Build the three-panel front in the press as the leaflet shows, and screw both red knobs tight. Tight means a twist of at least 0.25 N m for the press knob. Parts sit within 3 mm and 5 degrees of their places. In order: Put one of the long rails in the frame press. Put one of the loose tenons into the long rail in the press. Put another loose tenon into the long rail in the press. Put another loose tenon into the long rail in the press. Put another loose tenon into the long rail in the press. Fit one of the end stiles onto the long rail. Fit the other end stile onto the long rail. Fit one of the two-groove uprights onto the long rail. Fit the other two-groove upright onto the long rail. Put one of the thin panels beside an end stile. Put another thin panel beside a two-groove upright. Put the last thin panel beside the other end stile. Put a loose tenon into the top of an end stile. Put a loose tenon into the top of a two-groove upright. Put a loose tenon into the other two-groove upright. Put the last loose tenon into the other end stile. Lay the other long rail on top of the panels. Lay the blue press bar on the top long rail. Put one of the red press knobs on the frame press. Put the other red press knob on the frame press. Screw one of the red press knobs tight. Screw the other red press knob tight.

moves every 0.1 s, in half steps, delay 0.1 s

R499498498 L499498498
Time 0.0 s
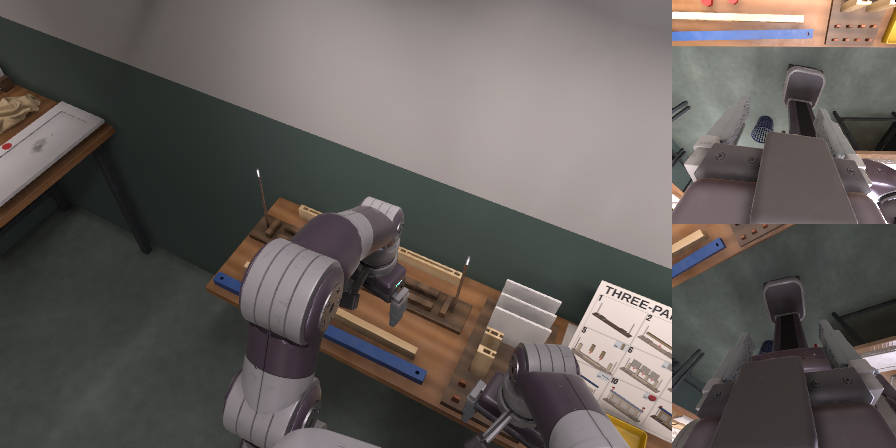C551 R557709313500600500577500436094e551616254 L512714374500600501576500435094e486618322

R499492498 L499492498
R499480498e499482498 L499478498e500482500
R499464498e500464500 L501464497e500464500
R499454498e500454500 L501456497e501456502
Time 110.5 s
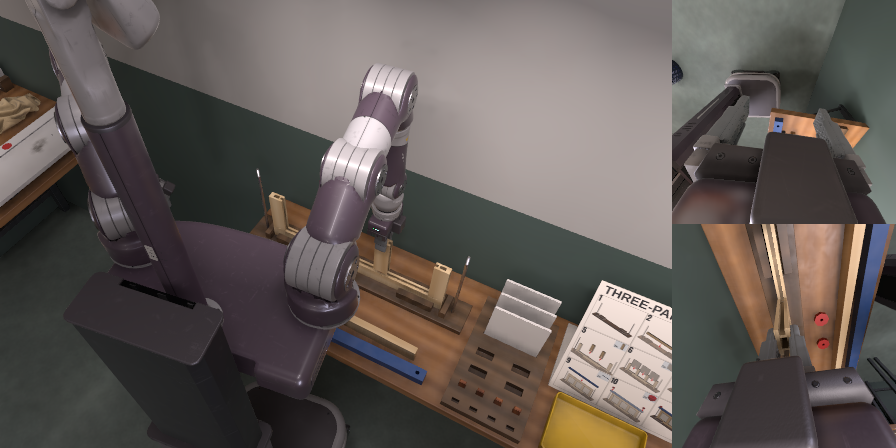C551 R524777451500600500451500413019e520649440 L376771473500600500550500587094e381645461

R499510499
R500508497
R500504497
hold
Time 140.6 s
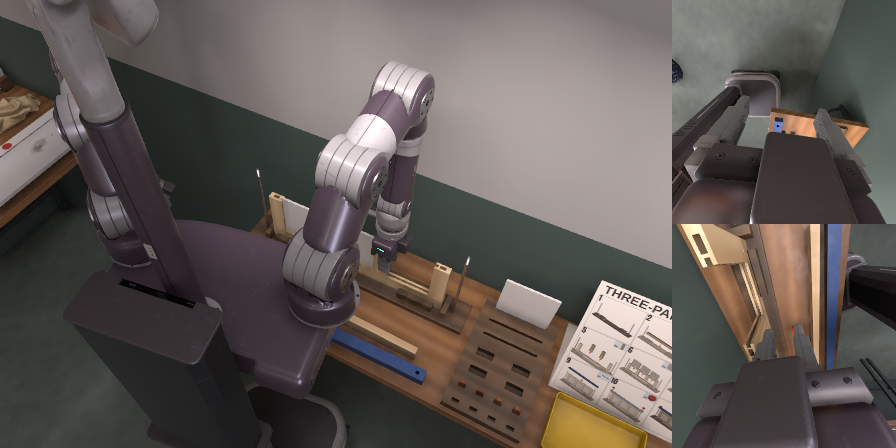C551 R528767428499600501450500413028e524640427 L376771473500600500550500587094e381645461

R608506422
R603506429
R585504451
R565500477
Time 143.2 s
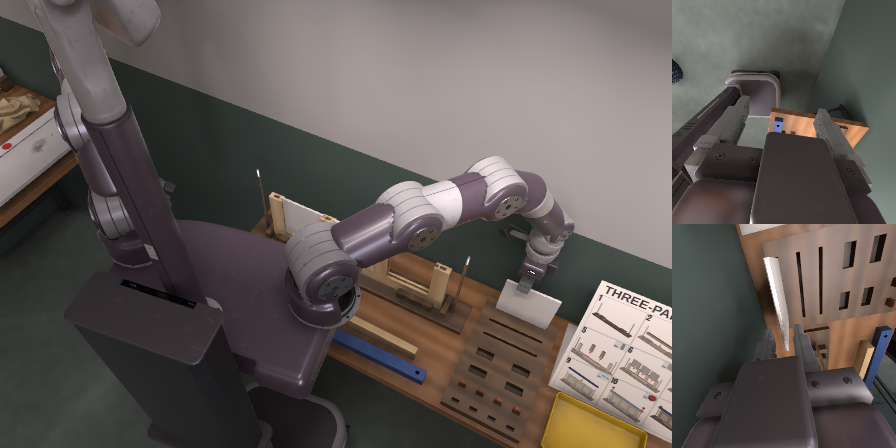C551 R608781424500600500450500413028e564672405 L376771473500600500550500587094e381645461

hold
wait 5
R497514497
R499532496
R500538497
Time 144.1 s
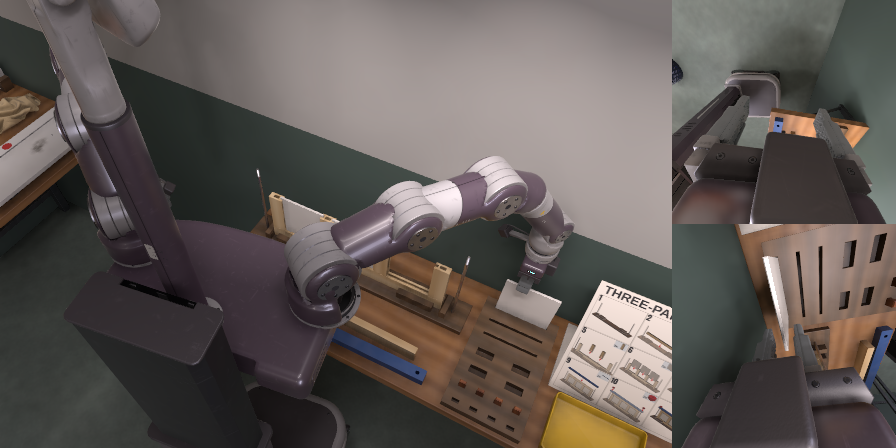C551 R607782424500600500450500413028e564673405 L376771473500600500550500587094e381645461

R499532499
R499518499
R499504499501500499472
hold
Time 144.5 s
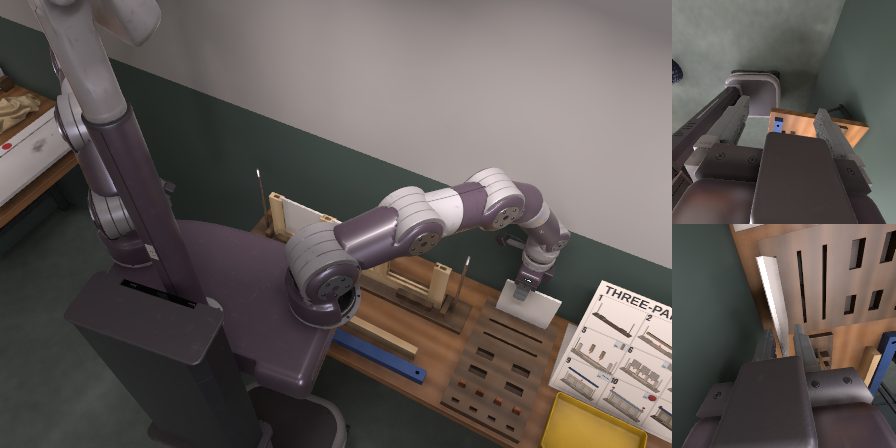C551 R608789423500600500450500413028e564680405 L377771473500600500550500587094e381645461

hold
hold
R499494499
R499478499
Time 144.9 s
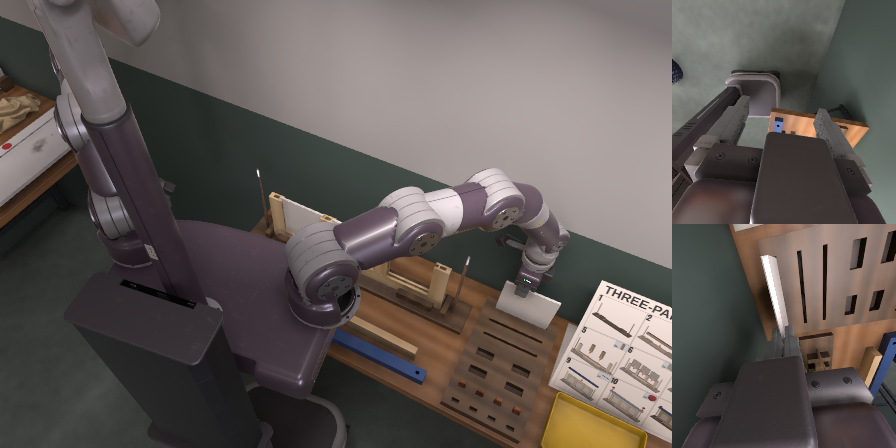C551 R607789423500600501450500413005e564680405 L376771473500600500550500587094e381645461

R497456497
R491436492
R477428480
R454434458
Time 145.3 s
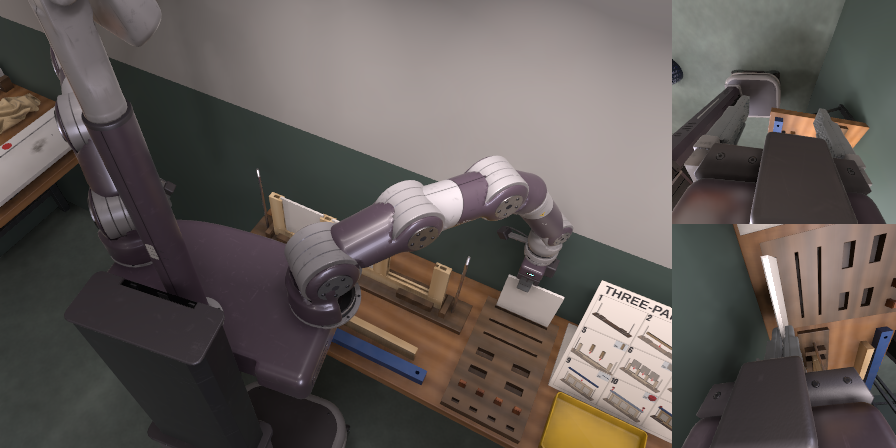C551 R607780422501600501450501413005e564672404 L377771473500600500550500587094e381645461

R432444440
R416446427
R409444428
R407436457
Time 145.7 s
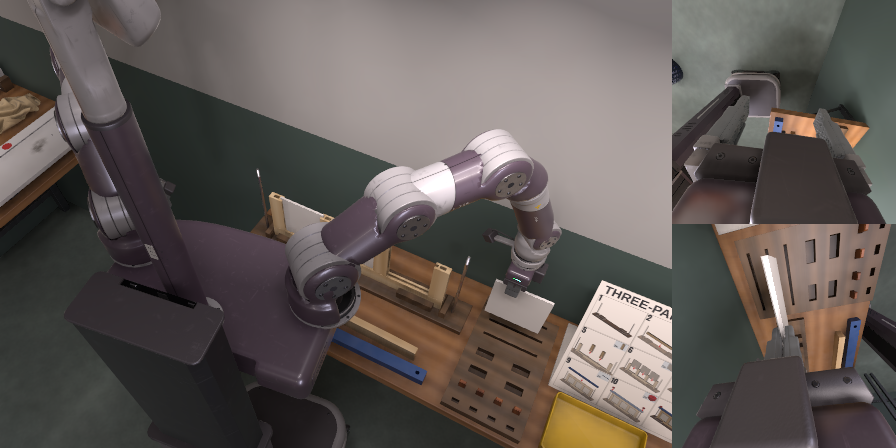C551 R593768410501600501450502413005e559652399 L376771473500600500550500587094e381645461

R407428489
R408420520
R411416539
R410418549
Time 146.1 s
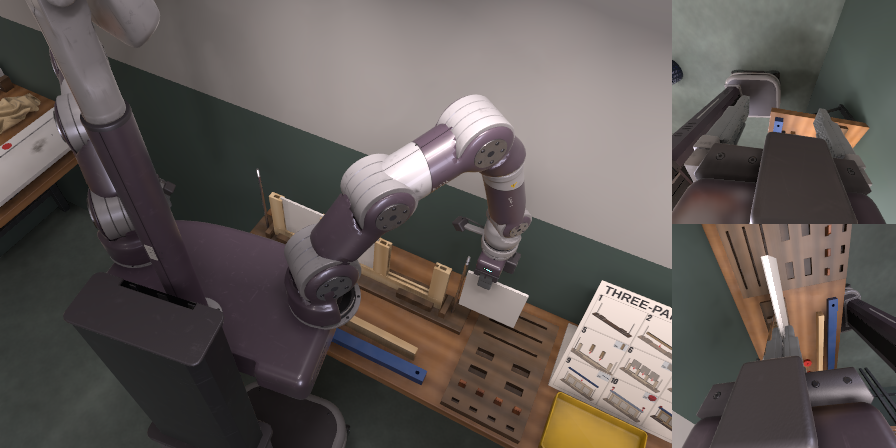C551 R574752410501600501450501413005e547633397 L376771473500600500550500587094e381645461

R407426552
R402442558
R400460565
R400476571
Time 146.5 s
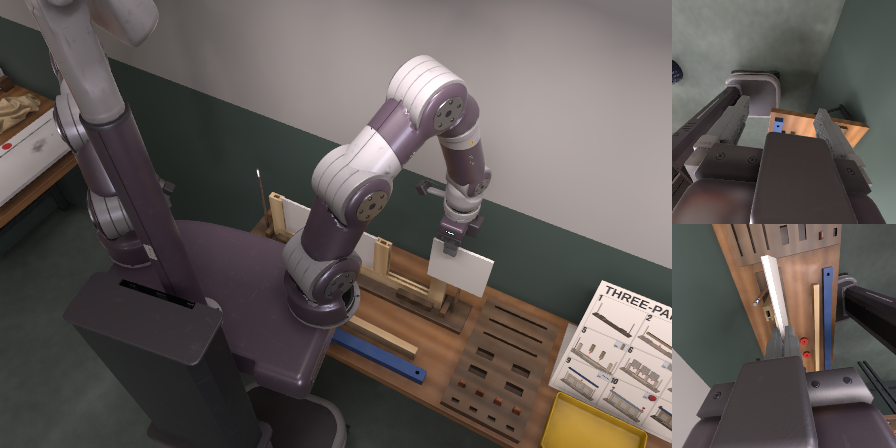C551 R555738421501600500450501413005e529620401 L376771473500600500550500587094e381645461

R405490571
R430506568
R454518563
R475524550
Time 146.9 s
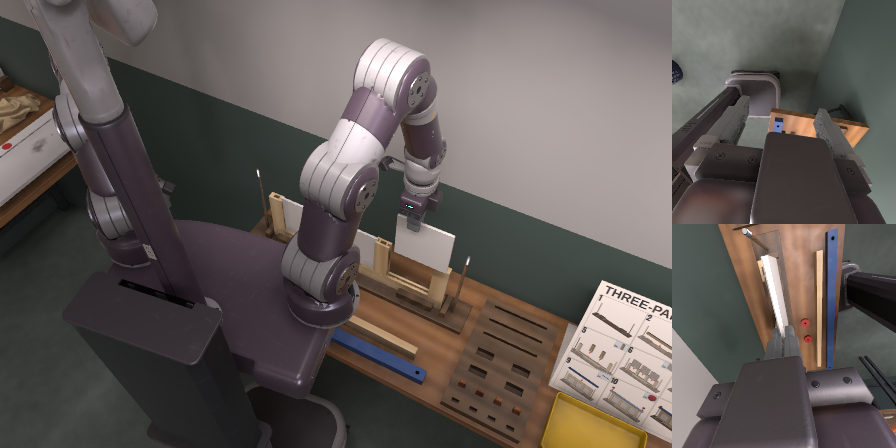C551 R538737436501600500450500413005e518618408 L376771473500600500550500587094e381645461

R490522536
R498512518
hold
hold
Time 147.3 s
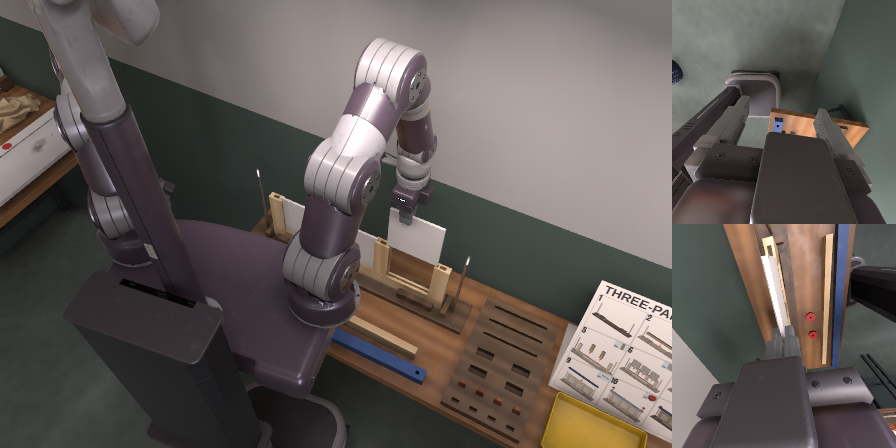C551 R536741443500600500451500413005e518621415 L376771473500600500550500587094e381645461

hold
hold
hold
R501500499
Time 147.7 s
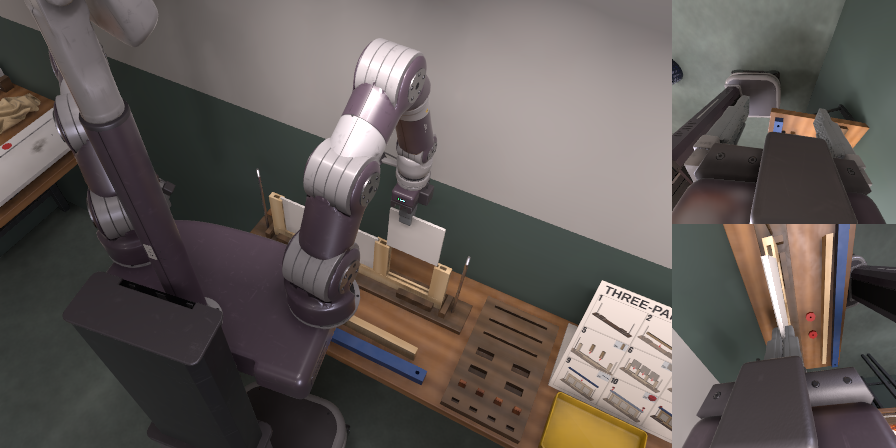C551 R536741443500600500450500413005e518621415 L376771473500600500550500587094e381645461

hold
R503498497
hold
R500498497
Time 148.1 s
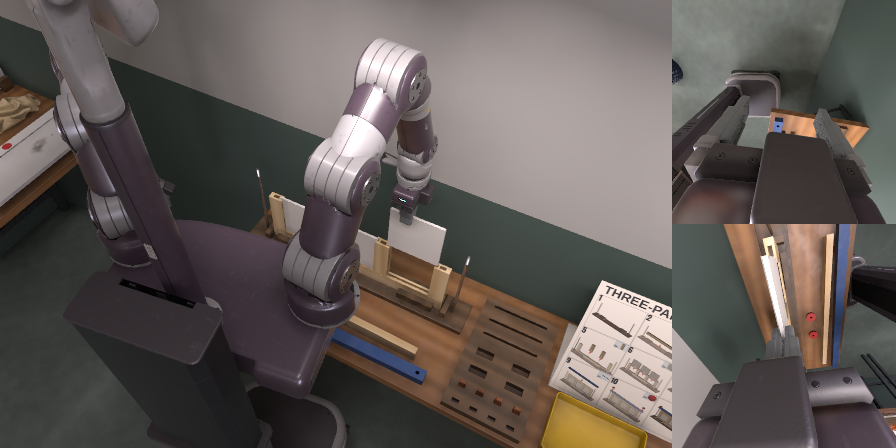C551 R536741443500600501450501413005e518622415 L376771473500600500550500587094e381645461

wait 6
R500498500
R503502503500498500500
R503504506
R503504506
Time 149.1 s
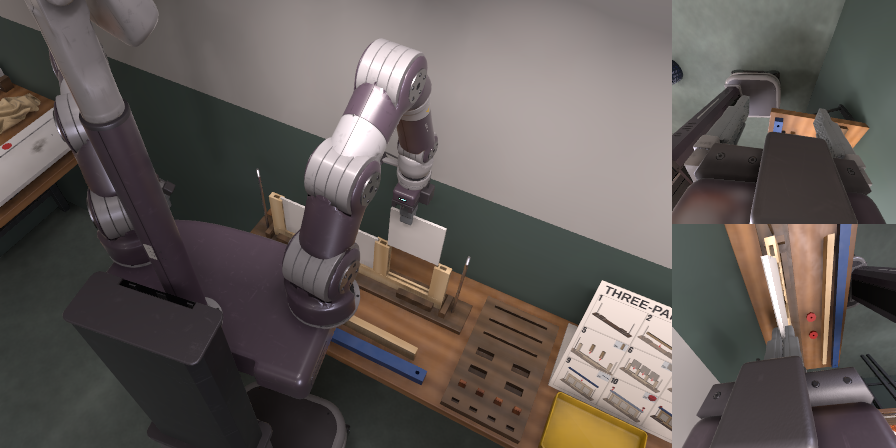C551 R536742444500600500451500413005e518622416 L376771473500600500550500587094e381645461

R501506501
R501508499
R500510497
R500510497
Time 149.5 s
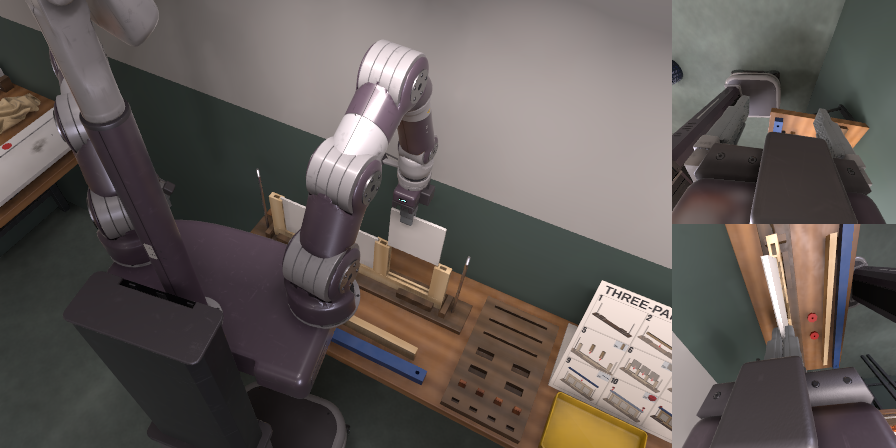C551 R536744444500600500451500413005e519623417 L376771473500600500550500587094e381645461

R500510497
R500510497
R500506497
R500502497
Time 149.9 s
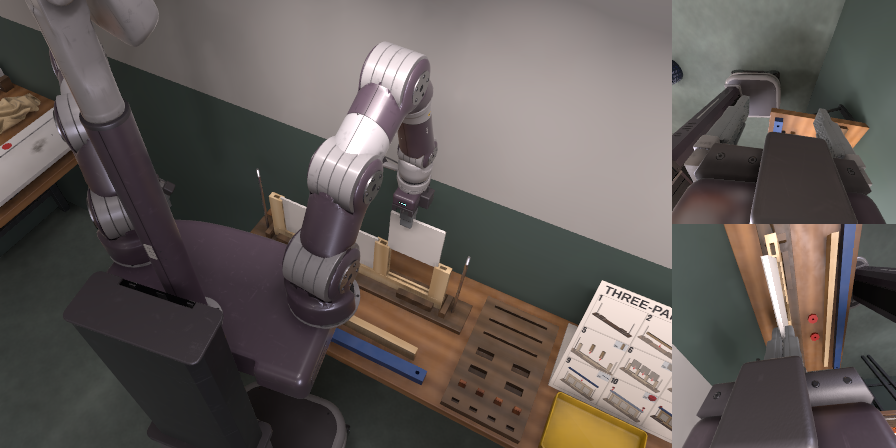C551 R536746444500600500451500413005e520625418 L376771473500600500550500587094e381645461

hold
hold
R501516499e501520504 Le503502492
R501536499
R501554499
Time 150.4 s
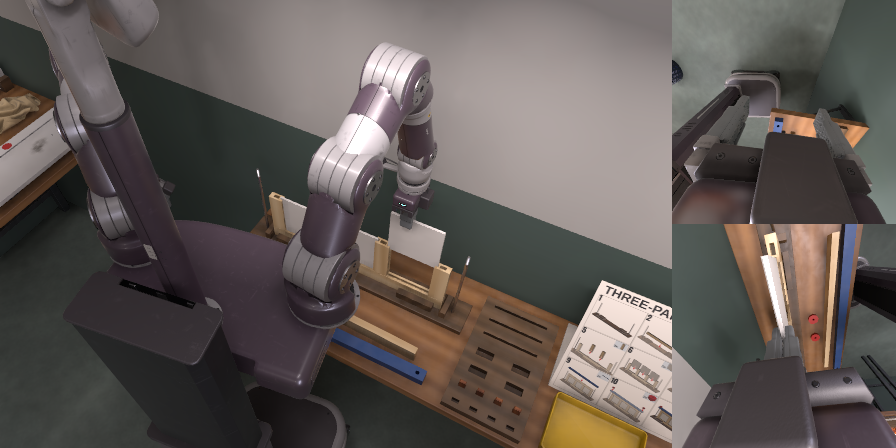C551 R537748444500600500451500413005e520627419 L376771473500600500550500587094e381645461

R500562500
R499566499500502500500
R500566497
R501564499
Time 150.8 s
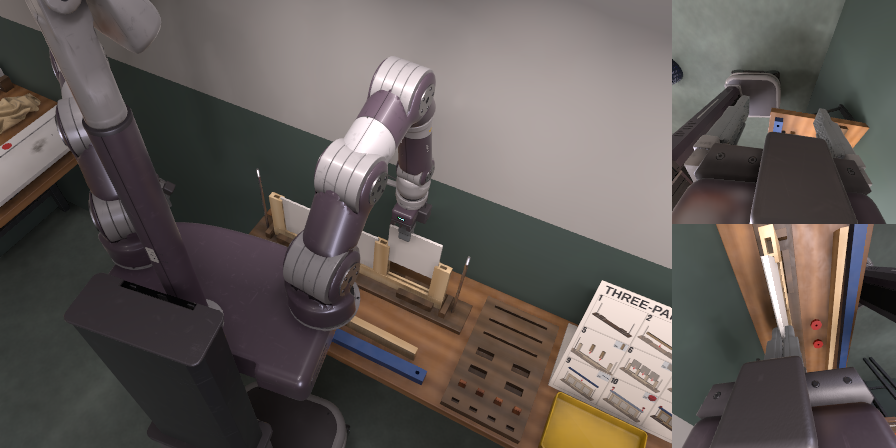C551 R536761444500600500451500413005e524637425 L376771473500600500550500587094e381645460

R500560497
R500546497
R500532497
R500522497
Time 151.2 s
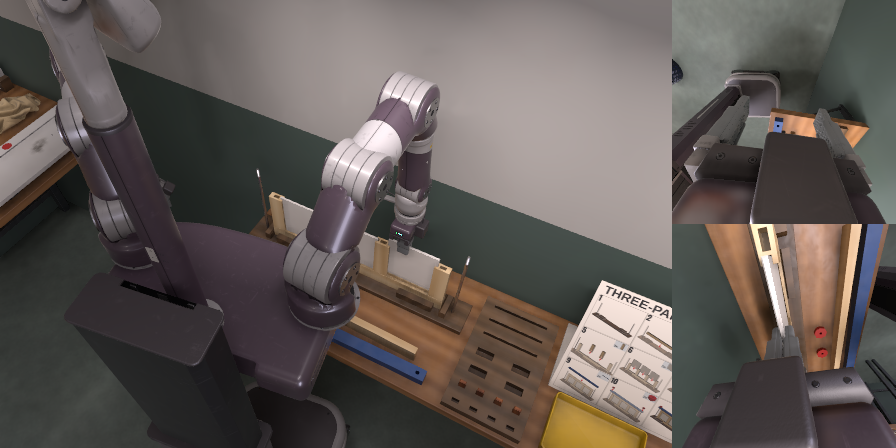C551 R537774444500600500451500413005e528648430 L376771473500600500550500587094e381645460

R499518499
hold
hold
R501500499
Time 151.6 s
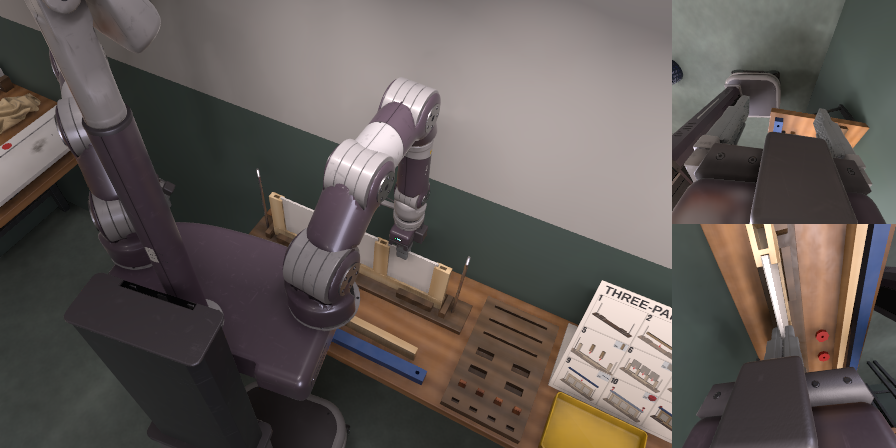C551 R536777444500600500450500413005e529651432 L376771473500600500550500587094e381645460

hold
R500498497
hold
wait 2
R500498500500500500515
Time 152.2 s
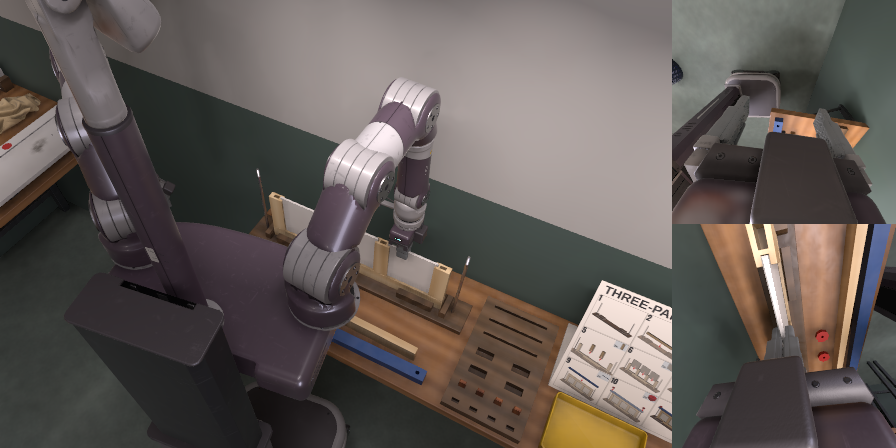C551 R536777444500600500451500413005e529651432 L376771473500600500550500587094e381645460

R500498500500500500514
hold
R500500497
R500492497
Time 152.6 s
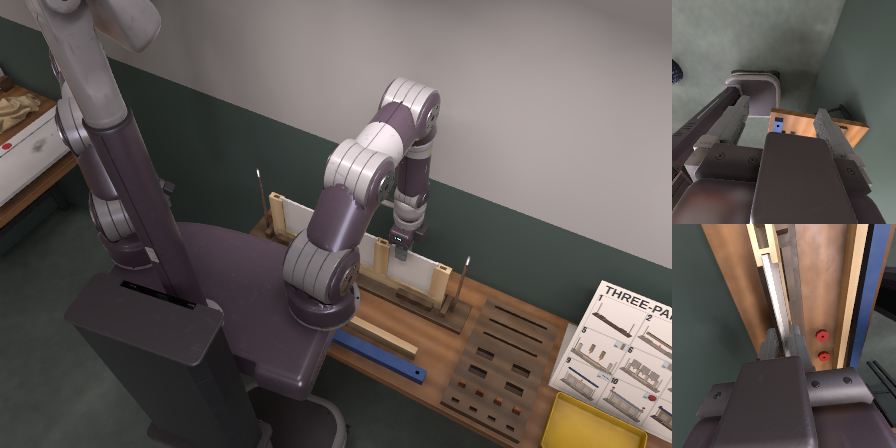C551 R536777444500600500451500413019e529651432 L376771473500600500550500587094e381645460

R500474497
R502458493
R505454482
R512462462
